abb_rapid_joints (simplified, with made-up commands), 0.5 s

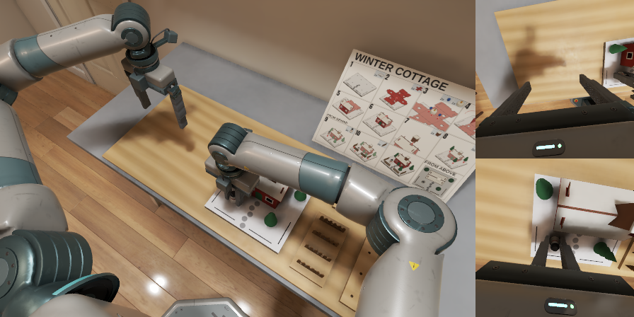R joints 89 -11 -96 93 -91 84 -84, 439 209 42, 0 0 -100, 15 -99 0, 26. L joints 111 80 -98 117 99 -100 45, 457 487 178, 0 0 -100, 15 -99 0, 128. Torso joints 628. Base. Camera 212 -34 759, 39 38 -84, 67 -74 -2
T_ROB_R: MoveAbsJ [89.5,-10.8,-95.7,93.2,-91.3,84.2,-84.3], v10, fine, tool0;
T_ROB_R: g_MoveTo 26.5;
T_ROB_L: MoveAbsJ [111.1,80.4,-97.9,116.6,98.7,-99.7,45.1], v10, fine, tool0;
T_ROB_L: g_MoveTo 127.9;
Set_torso [627.8];
Set_base [0.0,0.0,0.0];

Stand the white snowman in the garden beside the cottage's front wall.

T_ROB_R: MoveAbsJ [89.3,-10.9,-95.9,93.0,-91.3,84.2,-84.4], v10, fine, tool0;
T_ROB_R: g_MoveTo 41.5;
Set_base [-0.1,0.2,0.0];
